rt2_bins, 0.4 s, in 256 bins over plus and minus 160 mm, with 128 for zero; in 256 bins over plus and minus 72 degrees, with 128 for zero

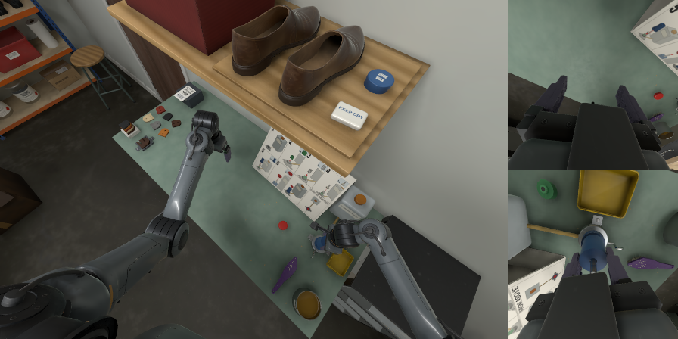R 408 -219 71, 0 0 -100, -100 -6 0, 47. L 553 324 208, 0 0 -100, 0 -100 0, 94. Base. Camera 217 22 935, 40 16 -90, 37 -93 0

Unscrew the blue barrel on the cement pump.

0 127 128 128 128 128 166 159 128 128 128 128 128 128 0 128 128 128
